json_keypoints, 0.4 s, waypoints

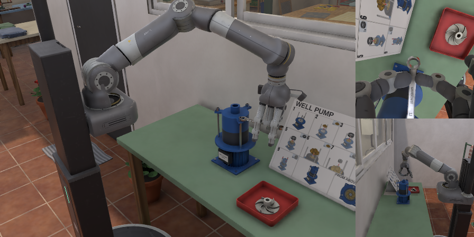R 536 -422 245, 3 4 -100, -93 -38 -4, 4, tips 0 -17 158, 30 95 176, 0 10 160, -30 95 176. Camera -329 -1245 891, 44 78 -45, 85 -53 -8
{"arm": {"points": [532.7, -426.8, 364.6, 547.4, -417.4, 245.2, 525.2, -426.4, 244.2], "thumb": [0.0, -17.2, 158.2], "index": [30.3, 94.7, 176.0], "middle": [0.0, 10.1, 160.2], "ring": [-30.3, 94.7, 176.1]}}

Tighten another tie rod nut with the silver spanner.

{"arm": {"points": [538.9, -433.6, 365.6, 551.7, -424.9, 246.2, 533.3, -432.6, 245.4], "thumb": [0.0, -12.1, 154.8], "index": [30.3, 94.8, 175.9], "middle": [0.0, 3.8, 156.8]}}
